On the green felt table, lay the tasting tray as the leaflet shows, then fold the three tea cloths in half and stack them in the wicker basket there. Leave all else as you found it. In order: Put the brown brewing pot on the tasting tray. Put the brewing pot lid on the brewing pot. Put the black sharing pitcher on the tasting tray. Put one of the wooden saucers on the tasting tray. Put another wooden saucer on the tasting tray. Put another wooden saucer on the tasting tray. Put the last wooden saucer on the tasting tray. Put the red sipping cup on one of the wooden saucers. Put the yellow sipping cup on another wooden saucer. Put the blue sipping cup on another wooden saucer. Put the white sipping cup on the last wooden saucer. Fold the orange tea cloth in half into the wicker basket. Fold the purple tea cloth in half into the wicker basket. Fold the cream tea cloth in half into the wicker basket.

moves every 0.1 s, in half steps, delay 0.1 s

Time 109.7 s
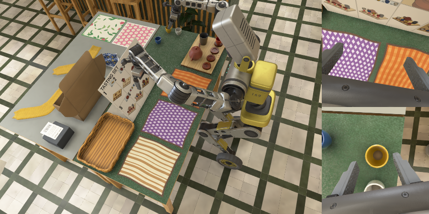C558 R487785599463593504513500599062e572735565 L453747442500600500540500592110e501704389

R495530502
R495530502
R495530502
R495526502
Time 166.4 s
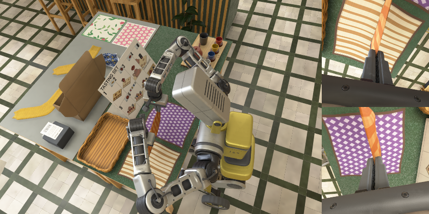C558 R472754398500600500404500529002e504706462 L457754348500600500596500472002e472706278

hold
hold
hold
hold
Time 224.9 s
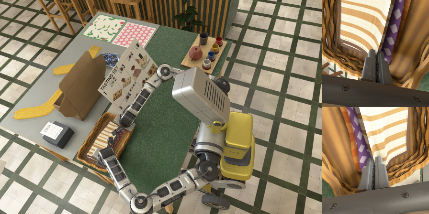C558 R414791392457588519420453537002e483723434 L392791346457588520580547463002e460734278

R513508498499502497500 L510508489497500496500
R511508497499502497500 L509506491
R507506499 L506504492
R504502502501500498500
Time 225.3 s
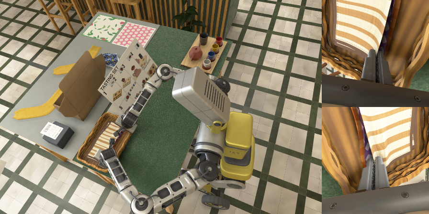C558 R416793391458589519420454538002e483723434 L394793345459589519581546462002e460734277

hold
hold
L497500496
R501500503500502500512 L497500496498500499512
hold
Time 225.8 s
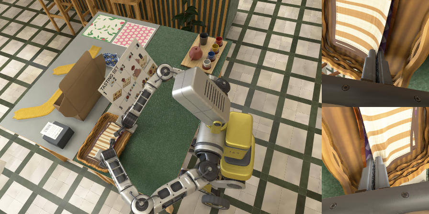C558 R416793391459589519419454538007e483723435 L394793345459589519581546462005e460734277

hold
R499498502501500498500 L499498502
hold
R503492499 L502492501
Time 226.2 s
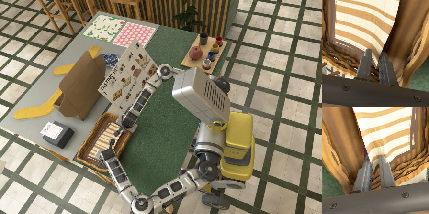C558 R416792392459589520419455538014e483723434 L394792344459589519581545462014e460734277

R506486497e505484498 L505484498
R506480497 L506480497
R506480497 L506480497
R506480497 L506480497
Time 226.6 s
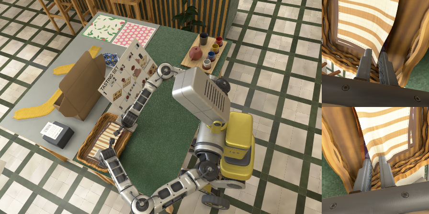C558 R417789391459589520419455538014e484720434 L395789344459589519581545462014e461733276

R508480497500500500507 L507480499500498500507
R509476496 L508476497498498499500
R512470495499500497506 L512470495497500496506
R513466493498500495500 L513464493e509478496
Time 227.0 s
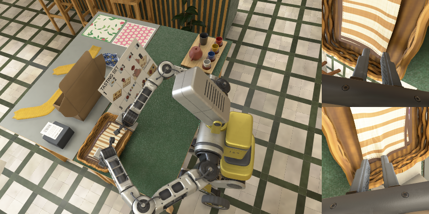C558 R419784391460589520419455538028e485718435 L397784343459590518581544462028e462731276

R513464493498500495506 L513464493497500496506
R512464495497500496500 L514466494498500495500
R512466495497500496506 L514466496498500495507
R513466493497500496500 L513464493497500496500
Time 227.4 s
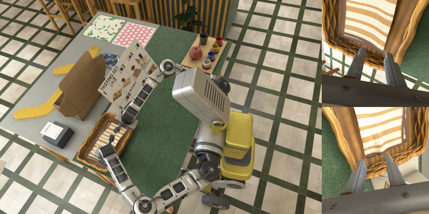C558 R422777389463591518418458539040e486715435 L400777342462591517583541462041e464727275

R513466493498500495500e509480496 L513466493497500496500
R509476496 L509478496
hold
L500500500
